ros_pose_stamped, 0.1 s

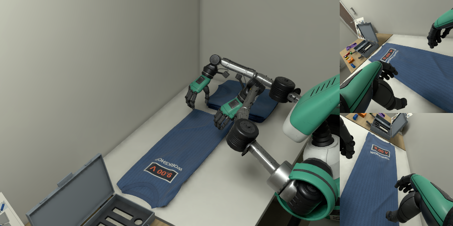R 721 -189 161, -1 0 -100, 43 90 0, 65, tips 15 7 125, 21 87 126, 4 87 125, -13 88 122, -27 86 110. L 555 -122 162, 21 -13 -97, -55 -84 -1, 65, tips 15 -6 124, 21 -87 125, 4 -87 125, -13 -87 122, -28 -90 109. Base. Camera -79 1255 1255, 46 -68 -57, -84 -54 -4
right_pose: {position: {x: 0.7213, y: -0.1894, z: 0.1611}, orientation: {x: -0.218, y: -0.976, z: 0.000, w: 0.005}}
right_gripper: {position: 0.0652}
right_thumb: {thumb_x: 0.0149, thumb_y: 0.0068, thumb_z: 0.1246}
right_index: {index_x: 0.0211, index_y: 0.0870, index_z: 0.1257}
right_middle: {middle_x: 0.0042, middle_y: 0.0870, middle_z: 0.1254}
right_ring: {ring_x: -0.0127, ring_y: 0.0876, ring_z: 0.1218}
right_little: {little_x: -0.0267, little_y: 0.0859, little_z: 0.1101}
left_pose: {position: {x: 0.5546, y: -0.1219, z: 0.1617}, orientation: {x: 0.951, y: -0.283, z: 0.118, w: 0.031}}
left_gripper: {position: 0.0654}
left_thumb: {thumb_x: 0.0150, thumb_y: -0.0064, thumb_z: 0.1244}
left_index: {index_x: 0.0207, index_y: -0.0867, index_z: 0.1254}
left_middle: {middle_x: 0.0037, middle_y: -0.0868, middle_z: 0.1254}
left_ring: {ring_x: -0.0129, ring_y: -0.0872, ring_z: 0.1219}
left_little: {little_x: -0.0275, little_y: -0.0896, little_z: 0.1090}
base: {forward: 0.0000, left: 0.0000, turn_left: 0.000}

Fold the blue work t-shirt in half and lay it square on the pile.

right_pose: {position: {x: 0.7213, y: -0.1895, z: 0.1610}, orientation: {x: -0.219, y: -0.976, z: 0.000, w: 0.005}}
right_gripper: {position: 0.0655}
right_thumb: {thumb_x: 0.0149, thumb_y: 0.0065, thumb_z: 0.1246}
right_index: {index_x: 0.0210, index_y: 0.0872, index_z: 0.1257}
right_middle: {middle_x: 0.0037, middle_y: 0.0865, middle_z: 0.1254}
right_ring: {ring_x: -0.0127, ring_y: 0.0878, ring_z: 0.1218}
right_little: {little_x: -0.0275, little_y: 0.0895, little_z: 0.1086}
left_pose: {position: {x: 0.5545, y: -0.1222, z: 0.1619}, orientation: {x: 0.951, y: -0.283, z: 0.118, w: 0.030}}
left_gripper: {position: 0.0656}
left_thumb: {thumb_x: 0.0150, thumb_y: -0.0061, thumb_z: 0.1244}
left_index: {index_x: 0.0205, index_y: -0.0864, index_z: 0.1253}
left_middle: {middle_x: 0.0037, middle_y: -0.0866, middle_z: 0.1254}
left_ring: {ring_x: -0.0128, ring_y: -0.0870, ring_z: 0.1219}
left_little: {little_x: -0.0274, little_y: -0.0898, little_z: 0.1095}
base: {forward: 0.0000, left: -0.0026, turn_left: 0.008}
